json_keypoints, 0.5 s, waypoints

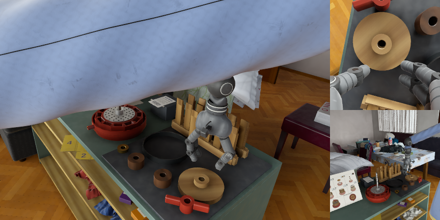R 758 -241 88, 0 0 -100, -29 96 0, 60, tips 0 -42 176, 15 41 178, -15 40 178. Base. Camera 229 -636 600, 57 68 -47, 78 -62 6
{"arm": {"points": [758.5, -240.7, 208.4, 769.7, -278.7, 88.3, 746.7, -202.4, 88.4], "thumb": [0.0, -41.8, 176.3], "index": [15.2, 40.6, 177.9], "middle": [-15.2, 40.3, 177.8]}, "base": [0.0, 0.0, 0.000]}

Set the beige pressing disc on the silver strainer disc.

{"arm": {"points": [718.8, -264.5, 192.8, 729.9, -302.6, 72.6, 706.7, -225.9, 72.9], "thumb": [0.0, -42.1, 176.4], "index": [15.2, 40.9, 177.9], "middle": [-15.2, 40.5, 177.8]}, "base": [0.1, 0.0, 0.001]}
